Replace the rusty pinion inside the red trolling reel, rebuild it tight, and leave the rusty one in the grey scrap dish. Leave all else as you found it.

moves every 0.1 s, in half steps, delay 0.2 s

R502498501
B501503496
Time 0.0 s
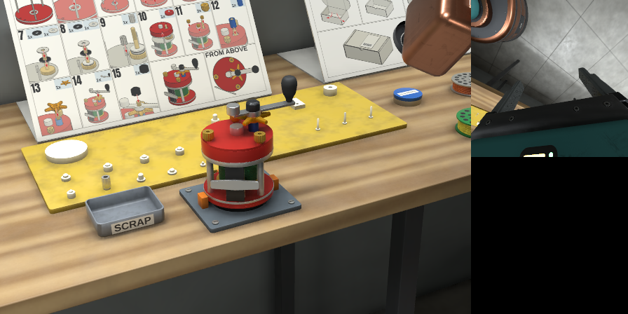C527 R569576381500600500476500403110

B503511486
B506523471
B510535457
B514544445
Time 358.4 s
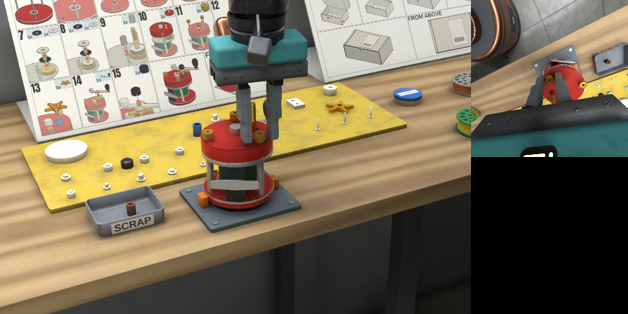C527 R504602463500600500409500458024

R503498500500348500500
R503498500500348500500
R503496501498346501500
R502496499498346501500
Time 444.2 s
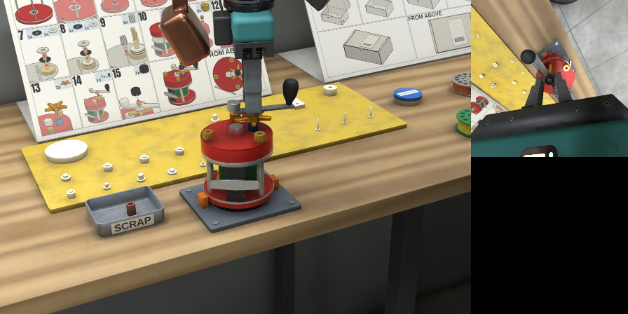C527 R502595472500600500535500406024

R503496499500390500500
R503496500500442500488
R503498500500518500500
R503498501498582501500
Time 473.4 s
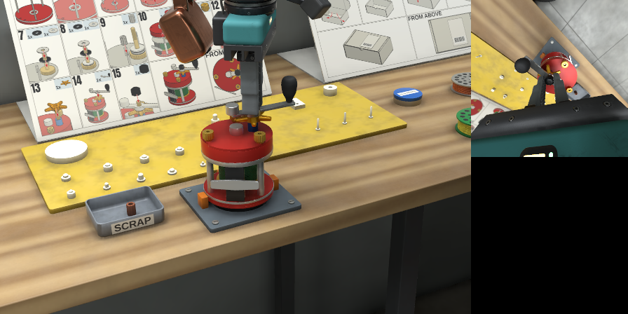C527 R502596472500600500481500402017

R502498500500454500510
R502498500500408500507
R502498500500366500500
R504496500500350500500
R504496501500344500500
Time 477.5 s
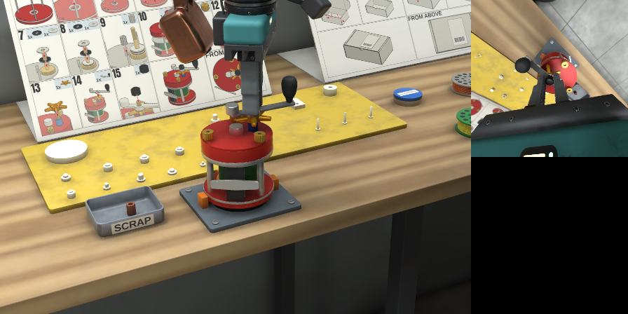C527 R502596472500600500481500402017

R502498500500502500507
hold
R502498500500500500500
R502494500
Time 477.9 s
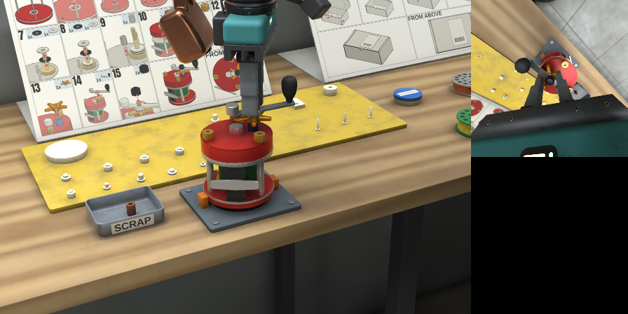C527 R502596472500600500480500402024

R502478500
R504458499
R505432497500494500500
R508412490500484500536
R515402473500460500500
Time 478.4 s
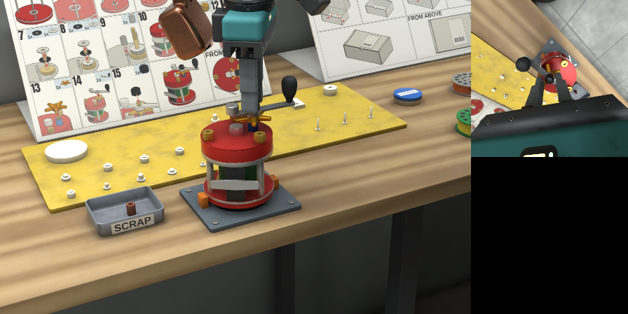C527 R502592472500600500481500402024

R522402454500438500500
R532416436500422500500
R537434427500418500500
R535454432500430500500
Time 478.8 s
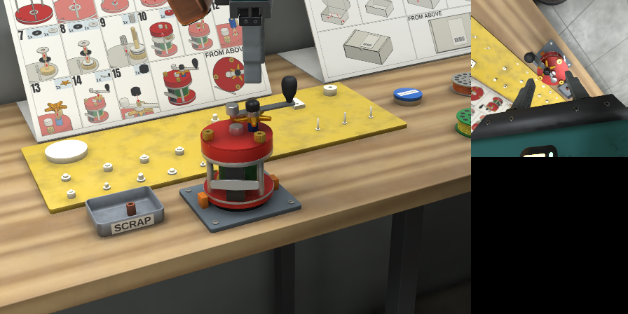C527 R504577466500600500507500400060

R529470444500446500500
R519482464500466500500
hold
hold
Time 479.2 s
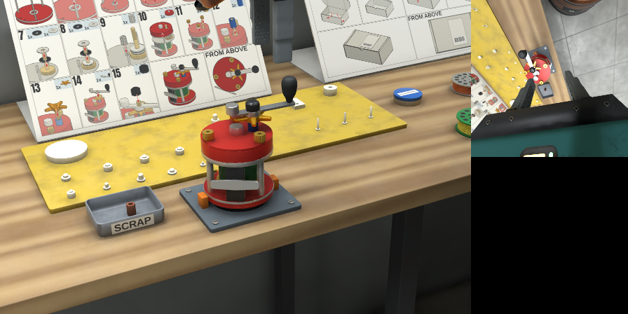C527 R509572457500600501538501407060

hold
hold
hold
hold
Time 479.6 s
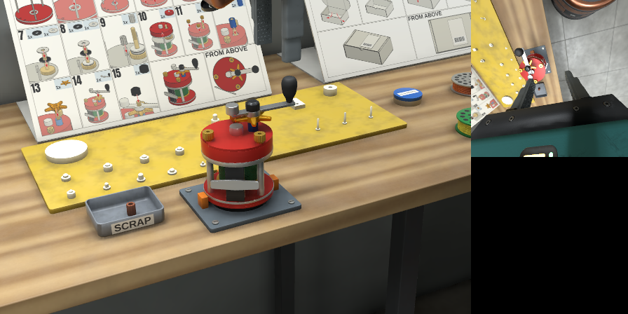C527 R509571456500600500542500409060

hold
hold
hold
hold
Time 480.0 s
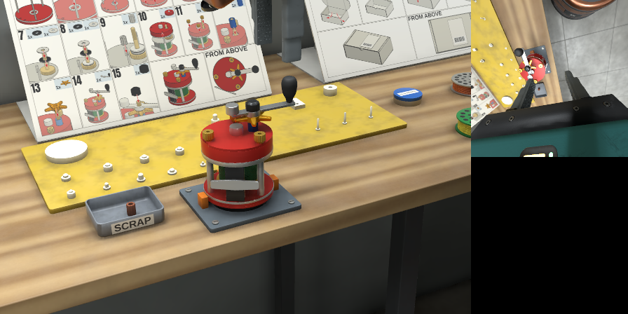C527 R509571456500600500542500409060

hold
hold
hold
hold
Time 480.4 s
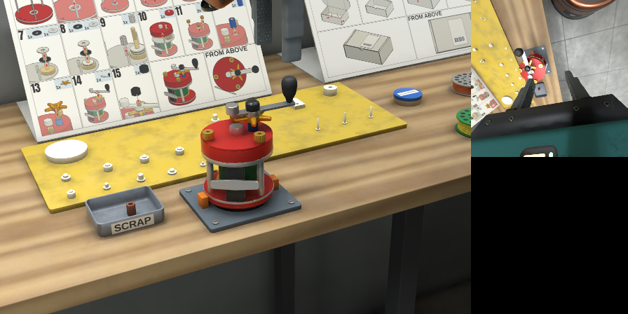C527 R509571456500600500542500409060

done
